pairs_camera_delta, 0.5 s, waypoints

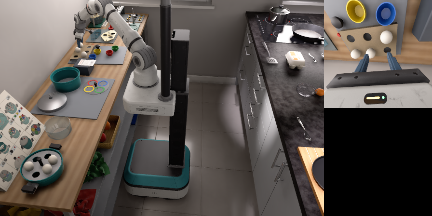R -627 -494 2059, -23 60 76, -11 76 -64, 52. Base. Camera 1106, -1 -75 -66

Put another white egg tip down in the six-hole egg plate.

position x=-27 y=-52 z=+110 rotation rx=-3.4 ry=+6.8 rz=+28.4 | base forward=+0 left=+0 turn_left=+0.0
